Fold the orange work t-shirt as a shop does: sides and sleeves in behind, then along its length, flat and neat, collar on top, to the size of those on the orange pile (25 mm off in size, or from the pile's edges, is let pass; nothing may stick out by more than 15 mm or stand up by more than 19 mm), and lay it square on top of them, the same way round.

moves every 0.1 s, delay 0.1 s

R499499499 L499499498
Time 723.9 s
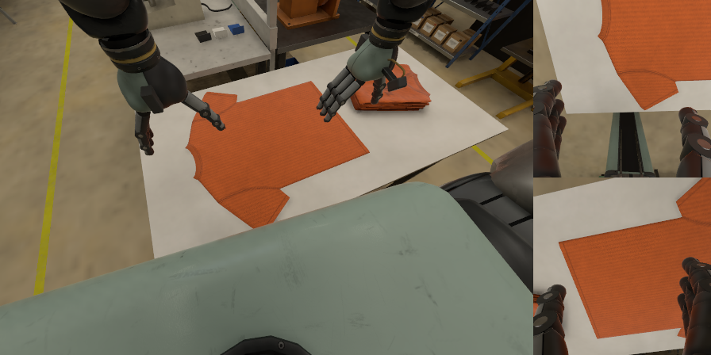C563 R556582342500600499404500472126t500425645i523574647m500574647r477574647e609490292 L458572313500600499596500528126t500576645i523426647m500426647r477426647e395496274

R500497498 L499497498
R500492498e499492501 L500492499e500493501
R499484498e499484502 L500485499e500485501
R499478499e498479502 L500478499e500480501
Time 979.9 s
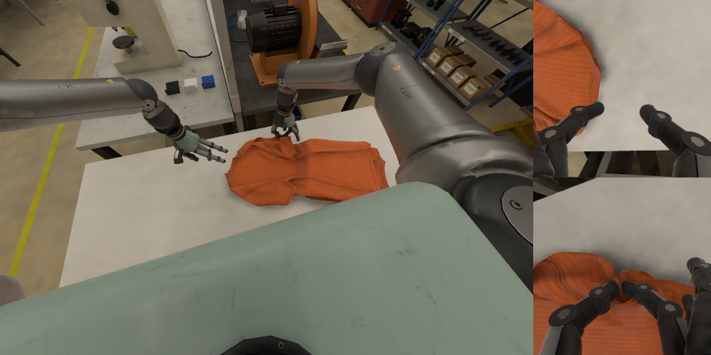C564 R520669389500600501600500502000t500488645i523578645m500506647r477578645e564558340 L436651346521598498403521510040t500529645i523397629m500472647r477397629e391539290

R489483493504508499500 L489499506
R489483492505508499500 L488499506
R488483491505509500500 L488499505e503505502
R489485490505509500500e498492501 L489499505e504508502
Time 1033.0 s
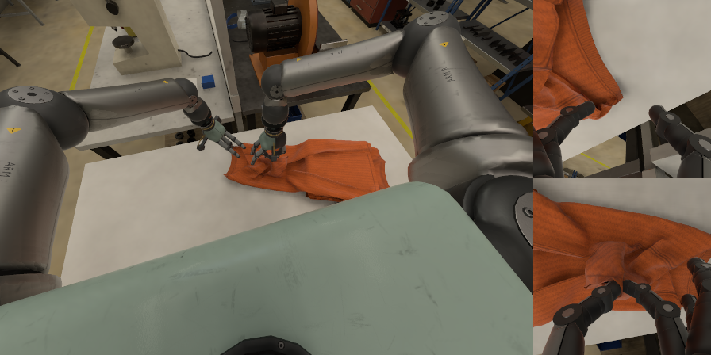C564 R508648345500600500400500493000t500491646i523578645m500506649r477577645e574547339 L452661372514598515415504552061t500540645i523397629m500461647r477397629e412553302

hold
R500499499
hold
R499497498500498500500
R496494495501494500500
R494492492501490500500
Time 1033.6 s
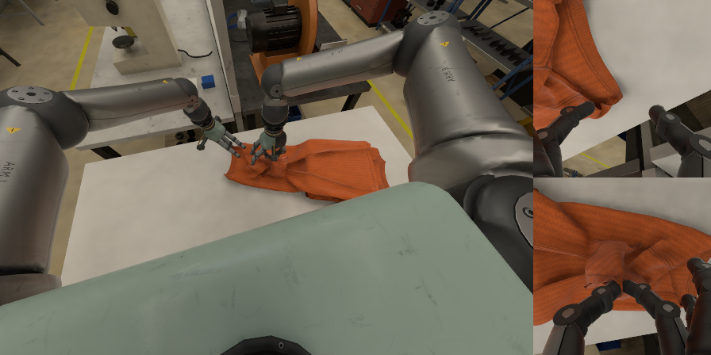C564 R507647345500600499400500491000t500491646i523578645m500506649r477577645e574546339 L452661372514598515415504552061t500540645i523397629m500461647r477397629e412553302

R492490490500489499500
R491489489500487499500e489491502
R491488489500486500500e488484501
R492489488500486500500e490482501
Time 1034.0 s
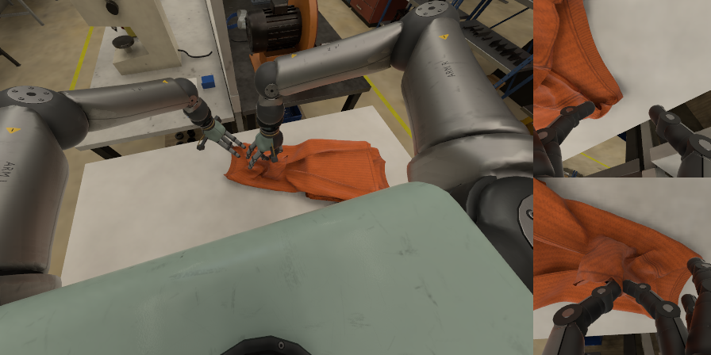C564 R504643342500600500404500473000t500491646i523578645m500506649r477577645e571543339 L452661372514598515415504552061t500540645i523397629m500461647r477397629e412553302

R491489487500485500500e490486501
R491490487500484500500e489490500
R491491487500484500500e489493500
R491490487500484500500
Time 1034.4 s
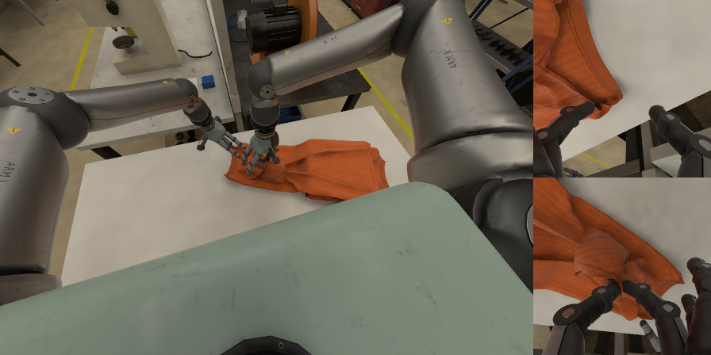C564 R500639337500600500412500452000t500491646i523578645m500506649r477577645e567537340 L452661372514598515415504552061t500540645i523397629m500461647r477397629e412553302

R491491486500483500500
R491494486500483500500
R491494486500483500500
R492494486500483500500
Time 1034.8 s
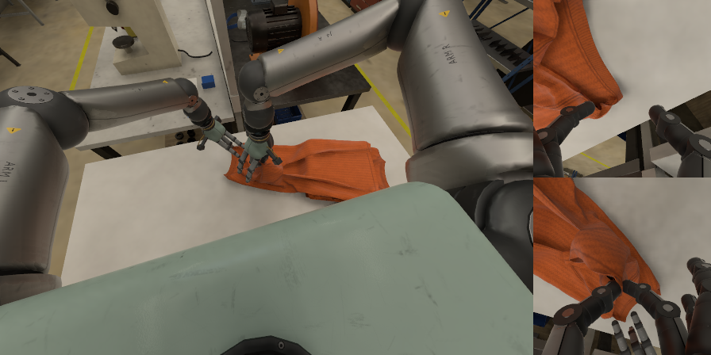C564 R496636331500600500430500429000t500491646i523578645m500506649r477577645e562534340 L452661372514598515415504552061t500540645i523397629m500461647r477397629e412553302

R492494486500483500500
R492495486500484500500
R493495486500485500500
R493495487500484500500
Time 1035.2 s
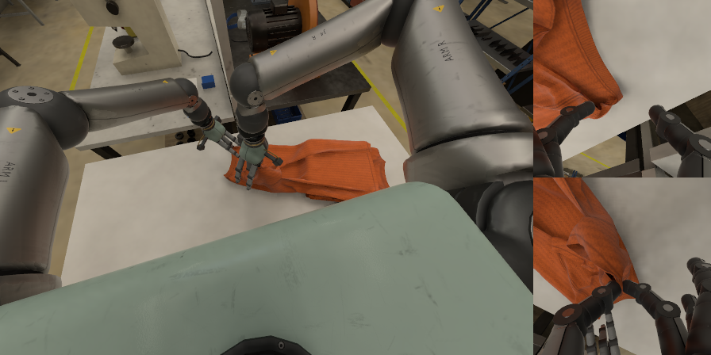C564 R493634326500600500447500415000t500491646i523578645m500506649r477577645e559533340 L452661372514598515415504552061t500540645i523397629m500461647r477397629e412553302

R494496487500485500500
R494497488500486500500e488493498
R494498489500487500500e490496499
R495498489500488500500e491498499
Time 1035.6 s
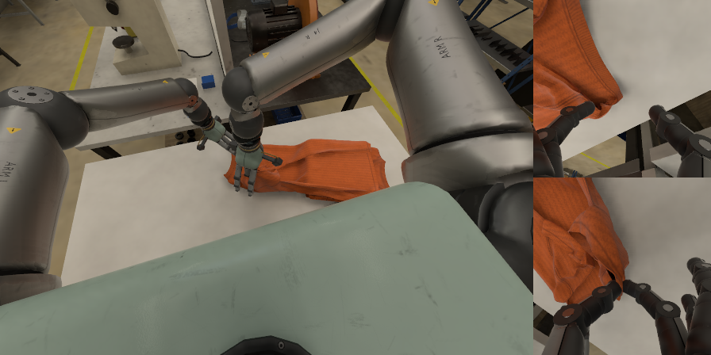C564 R490633321500600500467500406000t500491646i523578645m500506649r477577645e555530339 L452661372514598515415504552061t500540645i523397629m500461647r477397629e412553302

R496499490500489500500
R497499492500492500500
hold
R500499498500499500500
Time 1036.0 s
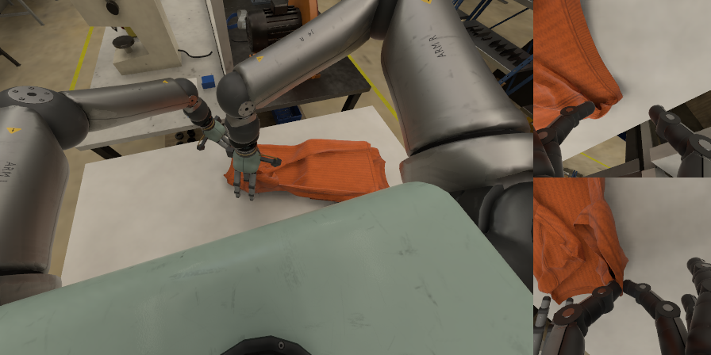C564 R488632317500600500480500402000t500491646i523578645m500506649r477577645e551529339 L452661372514598515415504552061t500540645i523397629m500461647r477397629e412553302

hold
hold
hold
hold
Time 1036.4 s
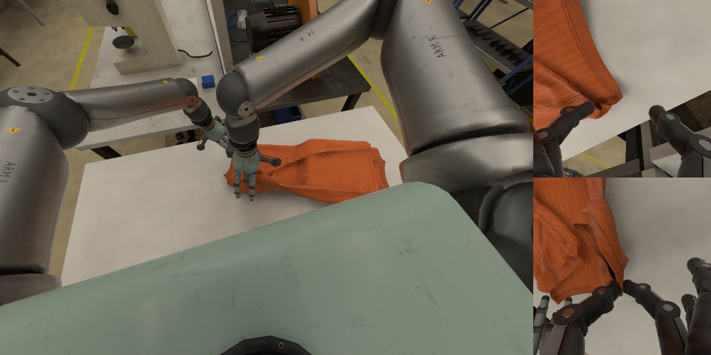C564 R488632317500600499481499402000t500491646i523578645m500506649r477577645e551529339 L452661372514598515415504552061t500540645i523397629m500461647r477397629e412553302

hold
R500499499501500500500
hold
hold
hold
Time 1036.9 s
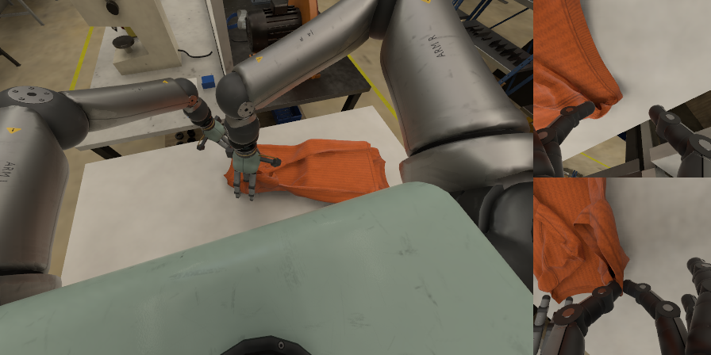C564 R488632317500600500481500402000t500491646i523578645m500506649r477577645e551529339 L452661372514598515415504552061t500540645i523397629m500461647r477397629e412553302

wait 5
R502500505499501500500
R503500510499502500500
R503500513499502500500
R503500514499502500500
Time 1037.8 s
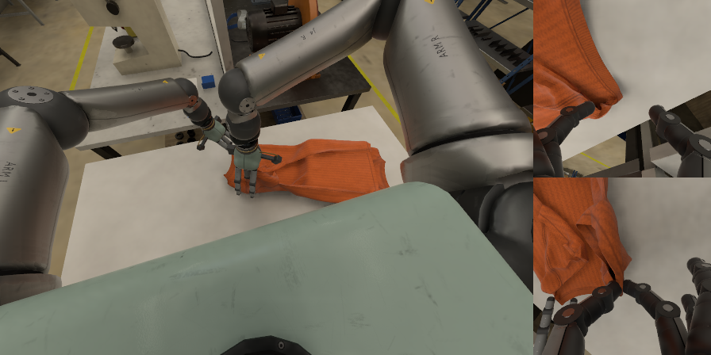C564 R489633321500600499479499402000t500491646i523578645m500506649r477577645e553530339 L452661372514598515415504552061t500540645i523397629m500461647r477397629e412553302

R503501515499503501500
R503502516499503501500
R504503517499503500500
R504503517499503500500
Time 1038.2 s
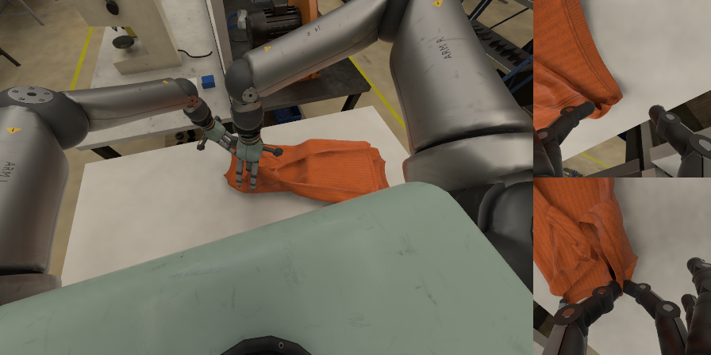C564 R491634329499600497474497403000t500491646i523578645m500506649r477577645e557531339 L452661372514598515415504552061t500540645i523397629m500461647r477397629e412553302

R504504517499503501500
R504504518499504501500
R504504518499504500500
R504505518498504501500
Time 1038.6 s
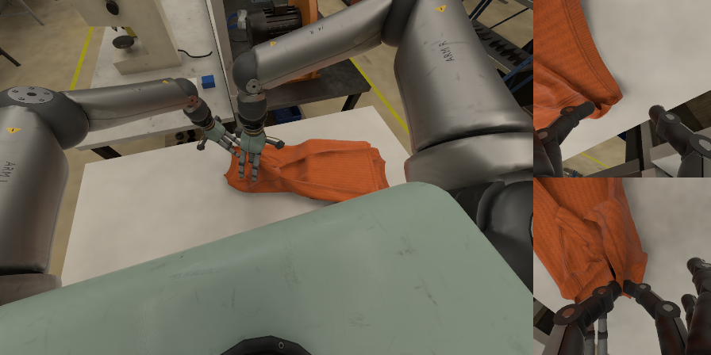C564 R492636336498600495470495405000t500491646i523578645m500506649r477577645e560533340 L452661372514598515415504552061t500540645i523397629m500461647r477397629e412553302

R504507519497505501500
R505508519497506501500
R504510518497506502500
R504511518497505502500
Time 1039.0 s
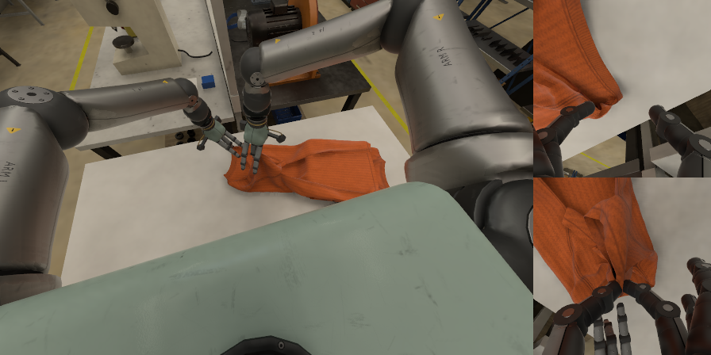C564 R494640345496599490462489408000t500491646i523578645m500506649r477577645e563537340 L452661372514598515415504552061t500540645i523397629m500461647r477397629e412553302

R505513518497505501500e499508501
R505513517497506501500
R503513515497505502500
R504513513497505502500
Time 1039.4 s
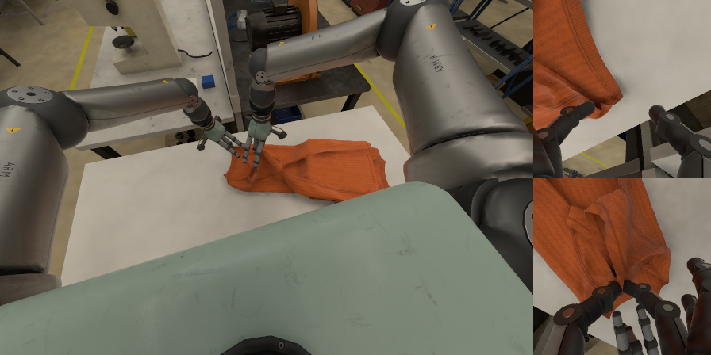C564 R496645352493599486456484412000t500491646i523578645m500506649r477577645e564539340 L452661372514598515415504552061t500540645i523397629m500461647r477397629e412553302

R504513512497505502500
R503514512497505502500
R503515511498504502500
R503514510498503502500
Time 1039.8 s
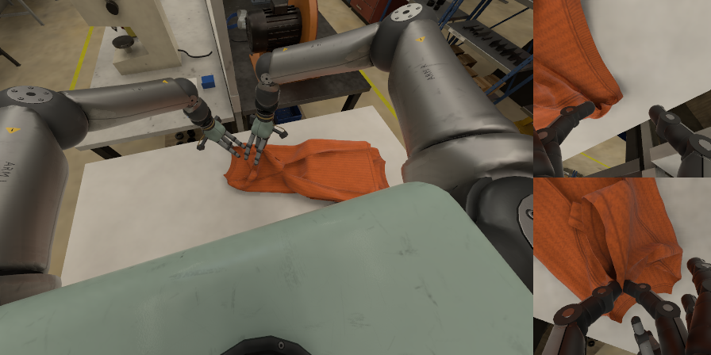C564 R497652359489598482450478416000t500491646i523578645m500506649r477577645e564546340 L452661372514598515415504552061t500540645i523397629m500461647r477397629e412553302

R503514509497504502500
R502514508498504502500
R502514506498503501500
R502513506498503501500
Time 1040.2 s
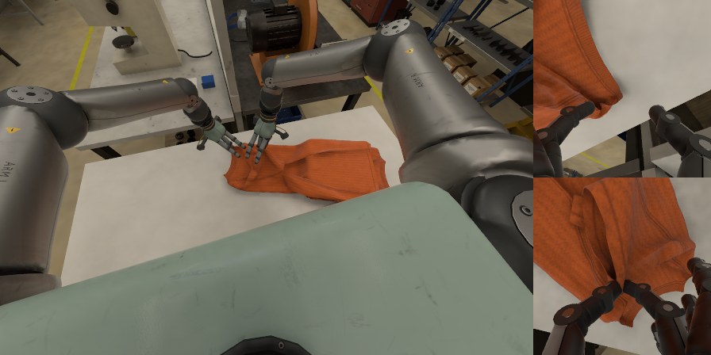C564 R498658362485597479446474420000t500491646i523578645m500506649r477577645e563550340 L452661371514598515415504552061t500540645i523397629m500461647r477397629e412553302

R502513505498503501500
R502511504499502501500
R502507501
R500501500500501501500
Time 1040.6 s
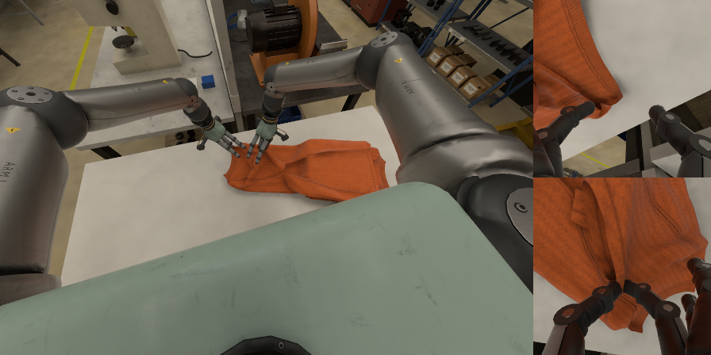C564 R499664365483596477444471422000t500491646i523578645m500506649r477577645e562554340 L452661371514598515415504552061t500540645i523397629m500461647r477397629e412553302

hold
hold
R500499498
hold
R500502500499500500500
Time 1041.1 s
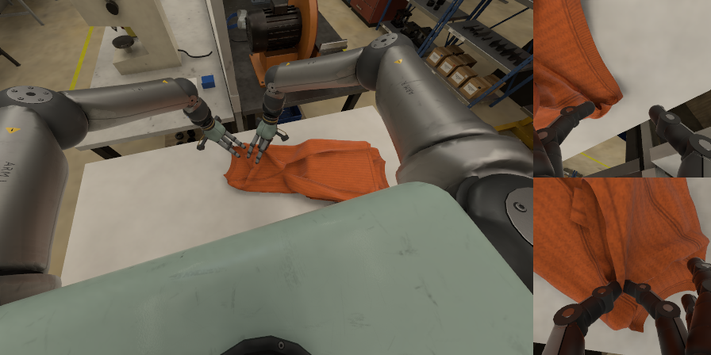C564 R499664365482596477444471423000t500491646i523578645m500506649r477577645e562555340 L452661372514598515415504552061t500540645i523397629m500461647r477397629e412553302

R501504501498500501500
R501507502498500502500
R501508502497500502500
R501508503497500502500
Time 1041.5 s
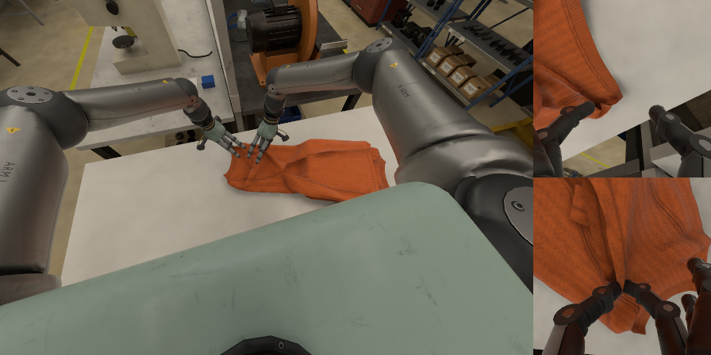C564 R499666366481595474444467424000t500491646i523578645m500506649r477577645e561557340 L452661372514598515415504552061t500540645i523397629m500461647r477397629e412553302

R500508503498500502500
R501508502498500502500
R501507502497500502500
R501507502497500502500
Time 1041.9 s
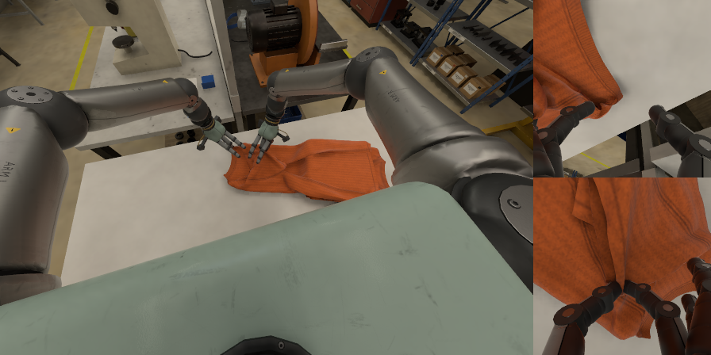C564 R500670367478593470445462425000t500491646i523578645m500506648r477577645e558560340 L452661371514598515415504552061t500540645i523397629m500461647r477397629e412553302

R500506501
R500503500500500501500
R500500499
hold
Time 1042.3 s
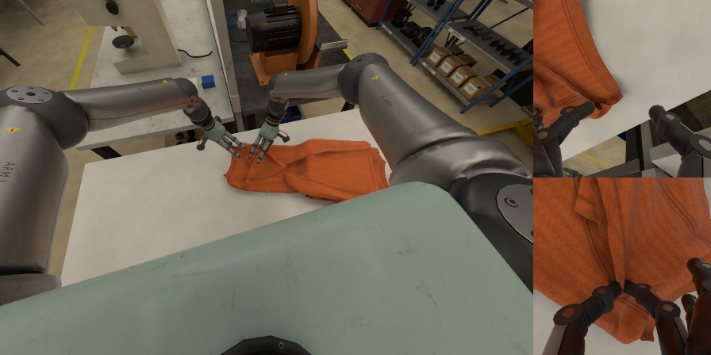C564 R500673368476592468446460426000t500491646i523578645m500506648r477577645e555563339 L452661371514598515415504552061t500540645i523397629m500461647r477397629e412553302

hold
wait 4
R501499500499500500500t500511494i500502499m500479489r500503499 L498498496500499500500t500496500m500503500
R502498501t500499498i500511494m500496495r500512494 L495497493499499500500t500493500m500507500
R502498501t500484499i500514492m500515498r500515492 L493496492499499501500t500490500m500510500
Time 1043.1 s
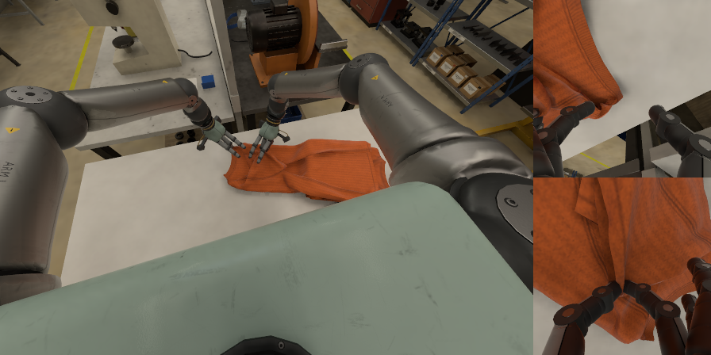C564 R500672369476591467446459426000t500491646i523578645m500506648r477578645e555563339 L452660371514598515415504552061t500540645i523397629m500462647r477397629e411553301

R502498502t500480500i500518489m500522499r500518489 L493496492499499501500t500495500m500505500
R502498501t500479500i500516489m500523500r500515489 L494496492498499501500t500495500m500505500
R502498501t500488500m500513500r500510492 L493495491498499501500t500497499i500501501m500505499
R503498502t500495500i500505495m500505500 L493495491499498501500t500491498i500505504m500514497r500502502
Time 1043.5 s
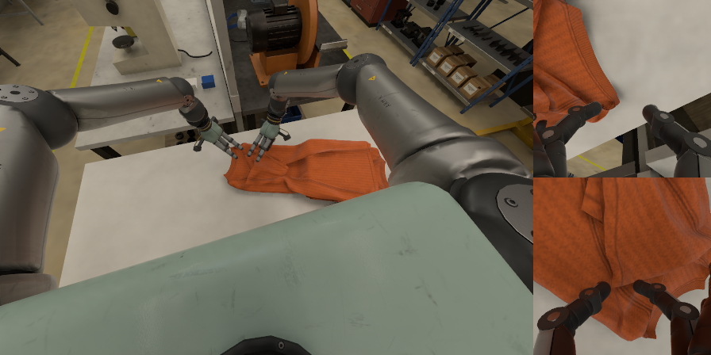C564 R501672370476591467446459426031t500475645i523597634m500524647r477598633e554563339 L449659368513598513414505550045t500532645i523397629m500469647r477397629e409552301

R503496502501499500500 L493495491499498502500t500499500i500501500m500501500r500500499
R504486504504497499500i500501499r500504496 L493496490498499502500t500500501i500499499
R506477507506494499500 L494496490498499501500t500502501
R504477506507491499500i500503498m500499500 L495496489498498501500r500498498
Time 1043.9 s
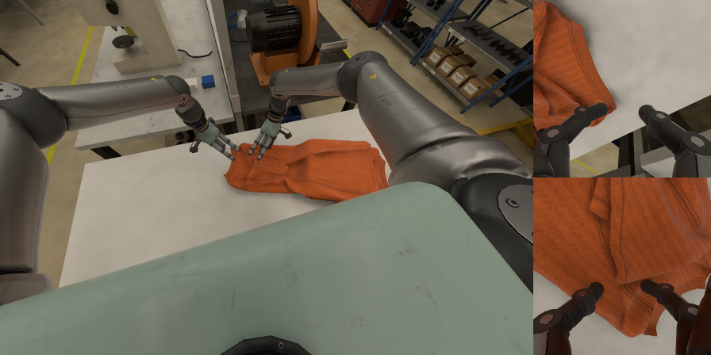C564 R502670372477592468448461424041t500470645i523599632m500529647r477599632e555561339 L446657365510599511413504548036t500529645i523399630m500475646r477400631e406550299

R502483503506489499500i500504497 L495496490498498501500r500498498
R500487501505488499500i500502498 L495496490498499501500
R499488500505487499500 L496497490498499502500
R499488500506486499500 L498498490498498502500r500498498
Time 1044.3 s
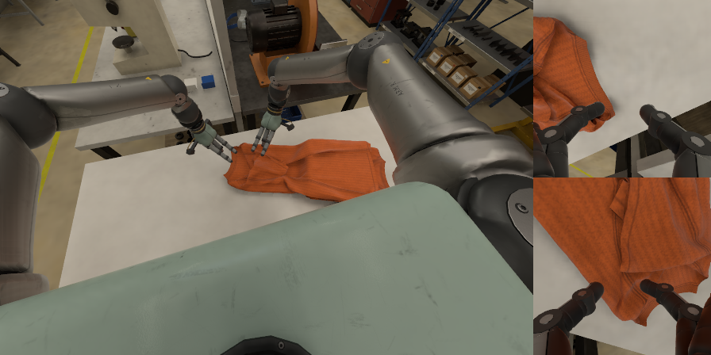C564 R503662374483595474460469414040t500470645i523602629m500528647r477599632e556553341 L444656361509599509411504546039t500530645i523397629m500472646r477402633e404549298

R498489500506485499500i500502498 L500498489498498501500
R499490500506485498500 L500498489499497500500
R498490500506484498500 L501499489499496499500r500497498
R498491499506483499500 L501499489498496499500
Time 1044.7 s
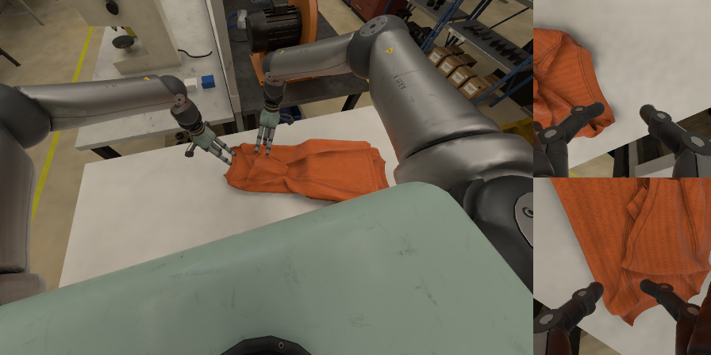C564 R503658375489597479480477405040t500470645i523601631m500528647r477599632e554548341 L443655357507600506410503543039t500530645i523397629m500472646r477404635e402548297

R498492499506483499500 L501499490498496499500r500496497
R499493499507483499500e498498500 L502499490499496499500r500495496
R498494499507483499500e499499501 L502499489499496498500
R499495499507482499500e498497500 L503499489498496498500
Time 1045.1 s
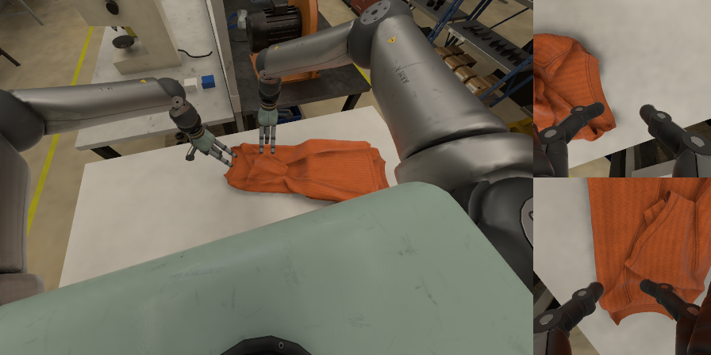C564 R502655376495599487505487401040t500470645i523601631m500528647r477599632e554543341 L444656353508600505407506537039t500530645i523397629m500472646r477400631e400548296

R498495499507482499500 L502500489498496499500
R498496499507483499500e499497500 L502500489499496499500
R498497499507482499500e500501500 L502499489499496498500
R498499499504482499500 L503499490499497498500
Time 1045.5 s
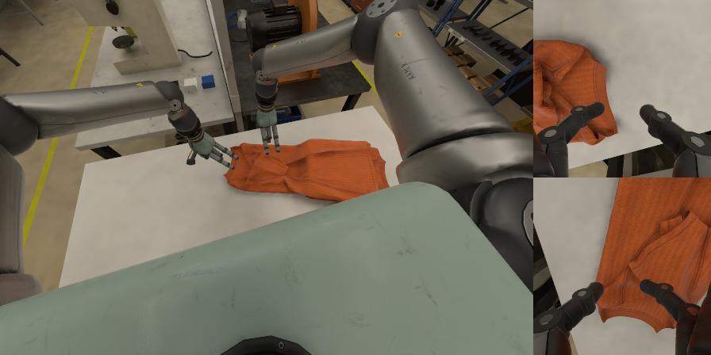C564 R501653376499600496531497405040t500470645i523601631m500528647r477599632e554541341 L445656348510599503405508531039t500530645i523397629m500472646r477397629e397549295

R498499500502481499500 L503499490498497499500
R497499501501481500500e494502500 L504499490498496499500
R497500500500481500500 L504500490499496498500
R498500500500482500500 L504500490499496498500
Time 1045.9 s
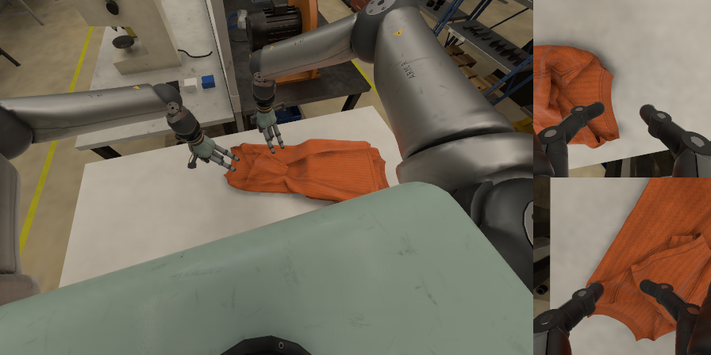C564 R500653377500600500557500418040t500470645i523601631m500528647r477599632e553541341 L446656344512599501404511526039t500530645i523397629m500472646r477397629e395550293

R496498500500482500500e494503500 L504499490499497499500
R496498500500483500500e494505500 L505498491499497499500e500498500
R497499500500483500500e494506500 L505499491499497499500e500500501
R497499500500483500500 L505499492499497499500e499503499
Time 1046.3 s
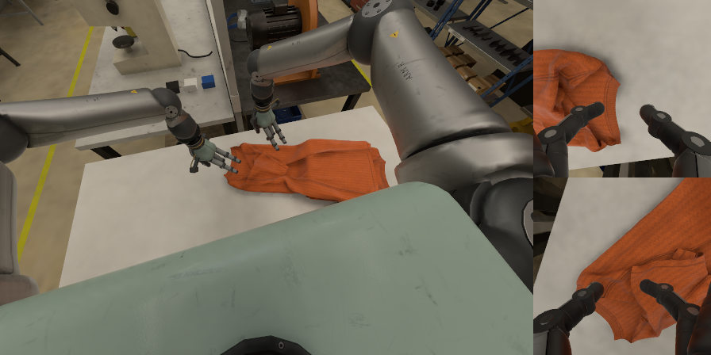C564 R499653377500600500577500436040t500470645i523601631m500528647r477599632e552541341 L448656340514599500403513521039t500530645i523397629m500472646r477397629e393550292

R496500499500484500500 L505500491498497499500e500502499
R496499500501485500500 L505499492499497499500
R496499500501485500500e494502500 L506499492499497499500
R497499499500486500500e496509500 L506499492499497499500
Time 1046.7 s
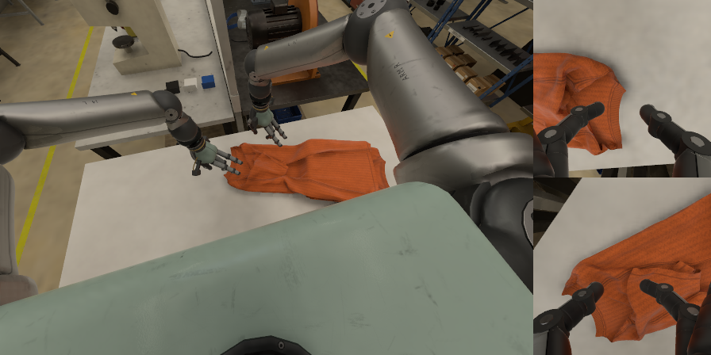C564 R497653378500600500590500457040t500470645i523601631m500528647r477599632e550541340 L450656337515599499402515516039t500530645i523397629m500472646r477397629e392550291

R497499499500487500500 L505499493499497499500
R498499500500488500500 L505500493499498499500
R497499499500490500500 L505500494499498499500
R498499499500494500500 L503499496
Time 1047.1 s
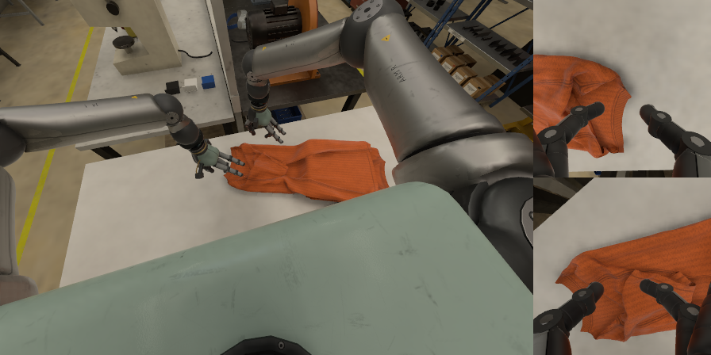C564 R495653378500600500597500476040t500470645i523601631m500528647r477599632e548542340 L453656335517599498402517512039t500530645i523397629m500472646r477397629e392552291

R500499499
hold
hold
hold
hold
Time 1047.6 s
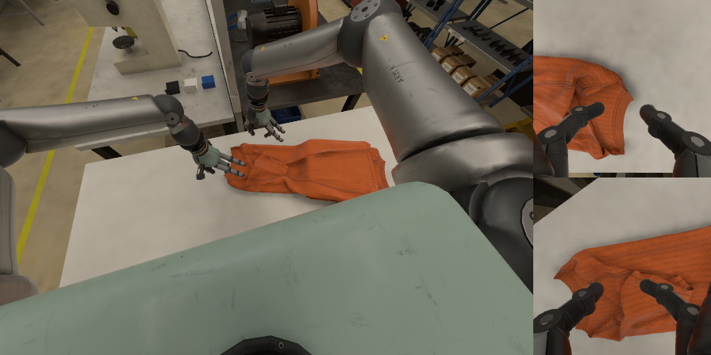C564 R495653378500600500598500481040t500470645i523601631m500528647r477599632e548542340 L454656334517598498402517510039t500530645i523397629m500472646r477397629e392552291

L501499499
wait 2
L501500499
hold
R501499499 L502499499
R505498499 L509499498
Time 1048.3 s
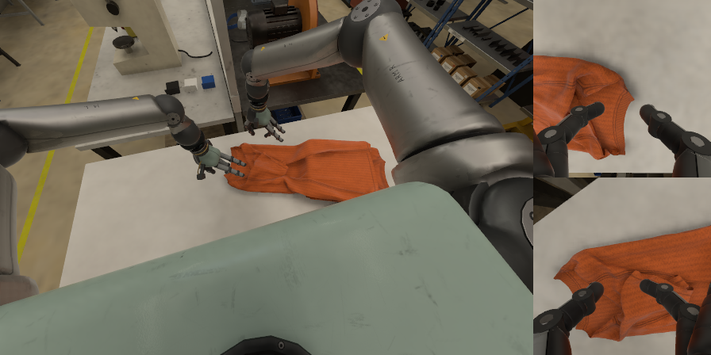C564 R495653378500600500598500481040t500470645i523601631m500528647r477599632e548542340 L454656334517598498402517510039t500530645i523397629m500472646r477397629e392552291

R509496500 L517500498500500499500
R512495500500499500500 L523501498500500498500
R513496500 L524502498500500498500
R514496500500499500500 L524504498500500498500
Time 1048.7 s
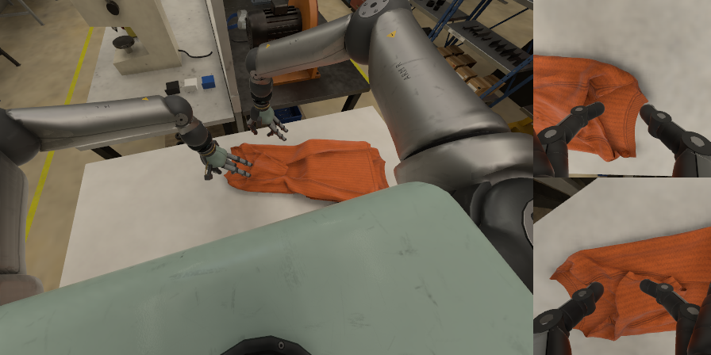C564 R499652379500600500598500482040t500470645i523601631m500528647r477599632e551541340 L461657334519598498402519510039t500530645i523397629m500472646r477397629e395553293

R514495500500499500500 L525506498500500498500
R514495500500499500500 L523507498500500498500
R516495500500499500500e513503500 L521508498500500497500
R516495499500499500500e515504500 L519509498500500497500e510510504
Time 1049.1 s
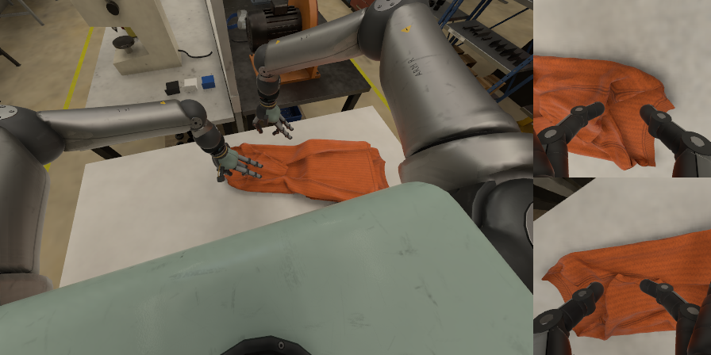C564 R505650379500600500599500483040t500470645i523601631m500528647r477599632e558539340 L472660333523597497403523510039t500530645i523397629m500472646r477397629e401558296

R517495499500498500500e513501500 L516510498500500497500e511508505
R516494499 L512511498
R517495499 L508513498500500498500
R517495499500499499500 L504513499500500498500
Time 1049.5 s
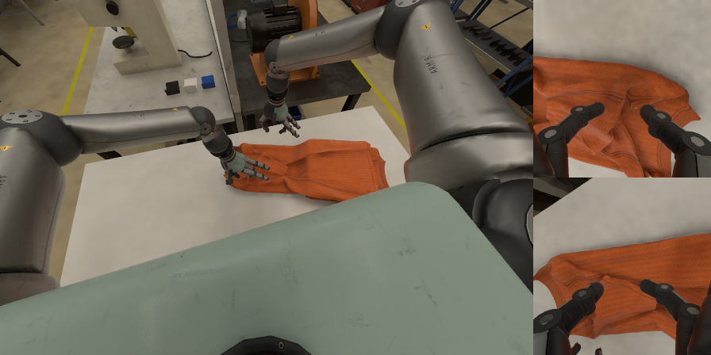C564 R513648379499600500599501485040t500470645i523601631m500528647r477599632e565538340 L478665333526597497404526510039t500530645i523397629m500472646r477397629e405562298

R517495498500498499500 L501513499500500498500
R517495498500498500500 L500514498
R518495498 L499515499
R518496498500499500500 L500515499
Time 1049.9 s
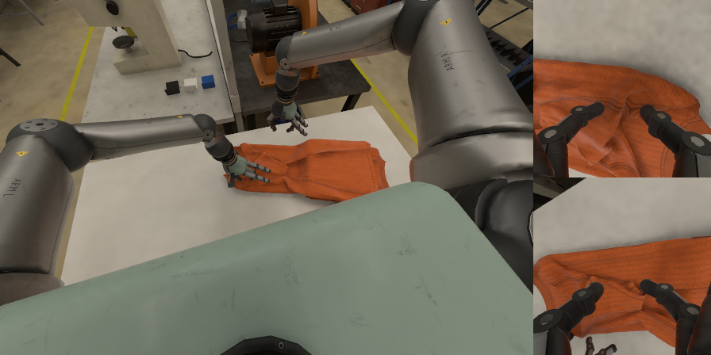C564 R520647379500600500599500487040t500470645i523601631m500528647r477599632e570536339 L478671333527596497404527510039t500530645i523397629m500472646r477397629e405565297

R518497498500498500500 L500514499
R517497497e515502497 L497508496
R517496497e516507497 L494502494
R517496497 L493499494
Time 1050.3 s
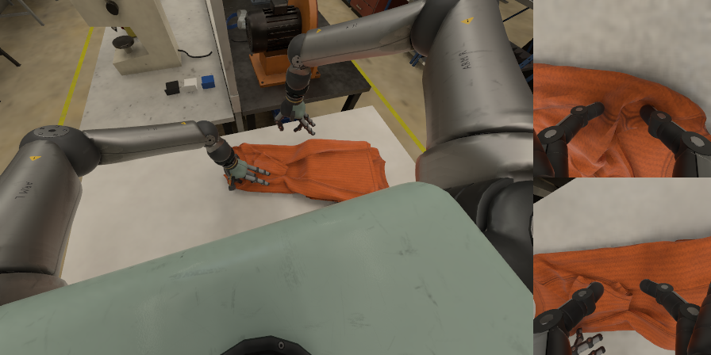C564 R528645379499600500599501489040t500470645i523601631m500528647r477599632e579536337 L477676332527596497404527510039t500530645i523397629m500472646r477397629e405569296

R517496496 L494499493
R517497495 L494500494
R516497494 L493500494
R516497494 L493499493
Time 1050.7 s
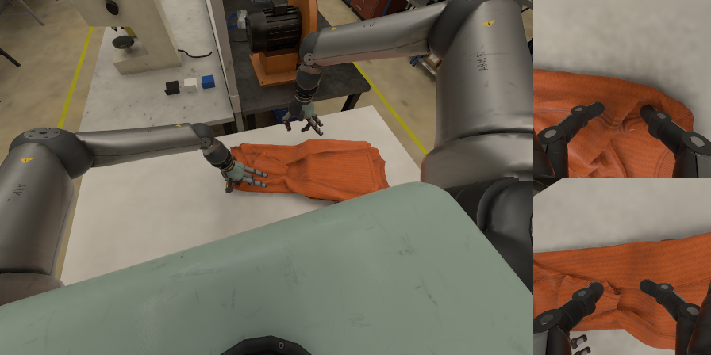C564 R535644377500600500599500489040t500470645i523601631m500528647r477599632e585536335 L475676330527596497404527510039t500530645i523397629m500472646r477397629e403569295

R515497494 L494499493
R515498493 L493500494
R514498493 L494500493
R513498494 L494500493
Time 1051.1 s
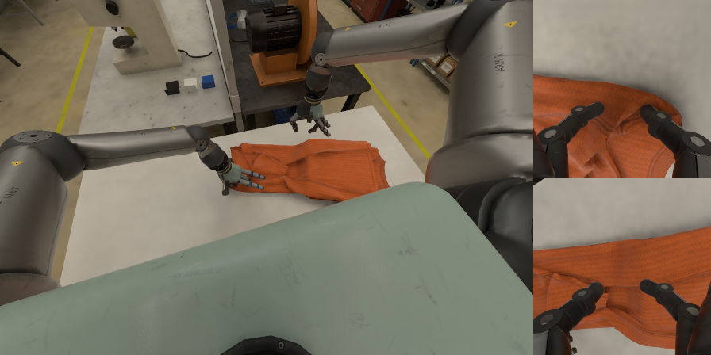C564 R542644375499600500599501489040t500470645i523601631m500528647r477599632e593535332 L472676327527596497404527510039t500530645i523397629m500472646r477397629e399569293

R513497494 L494500494
R513498493 L496501496
R512498493 L498503498
R510499494
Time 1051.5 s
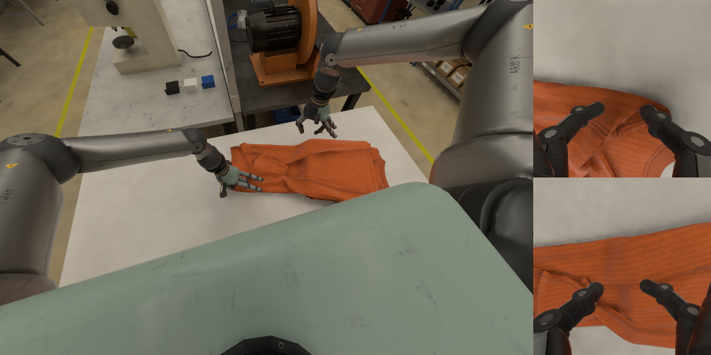C564 R548643372499600500599501489040t500470645i523601631m500528647r477599632e598535329 L470677326527596497404527510039t500529645i523397629m500472646r477397629e398569292

R508499495
R505499496
hold
R500498498
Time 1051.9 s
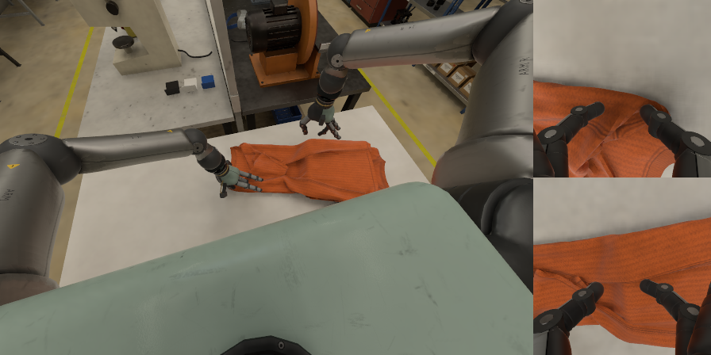C564 R550643371499600500599501489040t500470645i523601631m500528647r477599632e600535328 L470677326527596497404527510039t500529645i523397629m500472646r477397629e398569292

hold
hold
R499499499
hold
L499500498
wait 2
L499499499
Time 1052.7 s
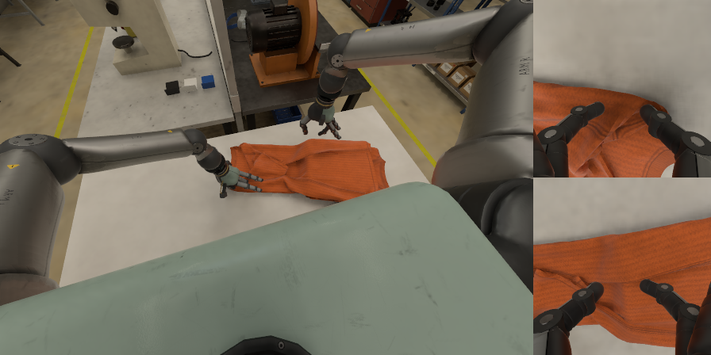C564 R550643371500600500599500489040t500470645i523601631m500528647r477599632e600535328 L470677326527596497404527510039t500529645i523397629m500472646r477397629e398569292

hold
L499494499
L499487499e497489501
L499482499
L500482499
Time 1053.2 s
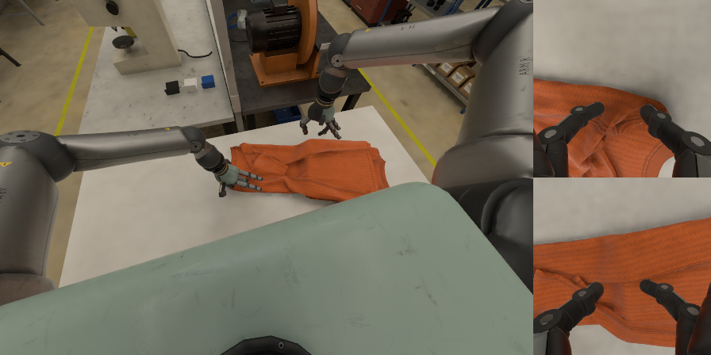C564 R550643371500600500599500489040t500470645i523601631m500528647r477599632e600535328 L470674326527596497404527510039t500530645i523397629m500472646r477397629e397567292

L500485501502500500500
L501489503503500500500
L502492509504500499500
L504493515504500499500
